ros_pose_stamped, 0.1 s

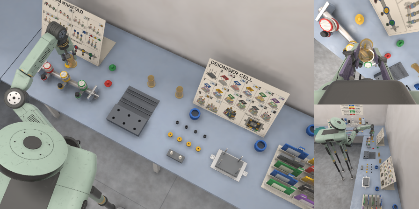R 739 200 189, 0 -1 -100, 60 -80 0, 36. Base. Camera -63 -516 1771, 38 12 -92, 25 -97 -2
pose: {position: {x: 0.7386, y: 0.2001, z: 0.1889}, orientation: {x: 0.949, y: 0.314, z: -0.001, w: 0.003}}
gripper: {position: 0.0362}
base: {forward: 0.0000, left: 0.0000, turn_left: 0.000}

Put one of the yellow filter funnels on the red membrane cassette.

pose: {position: {x: 0.7269, y: 0.2548, z: 0.1939}, orientation: {x: 0.949, y: 0.314, z: -0.001, w: 0.000}}
gripper: {position: 0.0313}
base: {forward: -0.0001, left: -0.0001, turn_left: 0.000}
